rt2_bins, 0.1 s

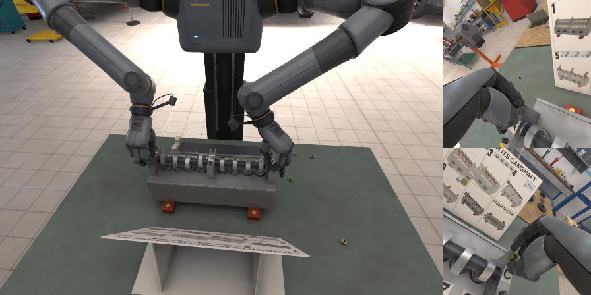R 448 -196 194, 1 1 -100, 100 -6 1, 18, tips 16 29 124, 25 64 125, 6 64 125, -13 40 66. L 448 192 194, 0 0 -100, -55 -83 0, 2, tips 20 -38 123, 24 -58 125, 6 -55 124, -13 -40 59. Base. Camera 912 87 704, -72 -8 -69, -9 100 -2

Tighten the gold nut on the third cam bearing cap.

0 128 128 128 128 128 128 205 128 128 128 128 128 128 128 128 128 128 128 128 128 128 128 129 127 113 255 127 128 129 128 128 128 128 128 128 128 128 128 128 128 128
